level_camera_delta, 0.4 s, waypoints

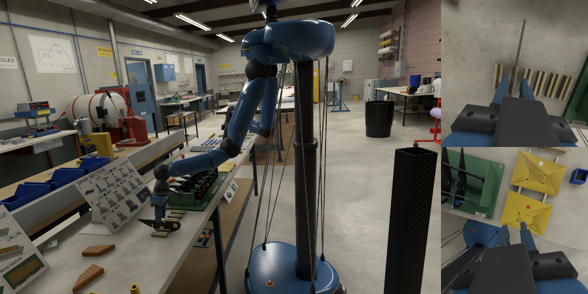R -10 431 1832, -33 94 -6, -17 0 99, 26. L -328 583 1076, -20 98 6, 27 0 96, 27. Base. Camera 1434, -2 25 97, 100 9 0

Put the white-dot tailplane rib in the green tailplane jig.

R500500500 L499525498500500500500 B500500500
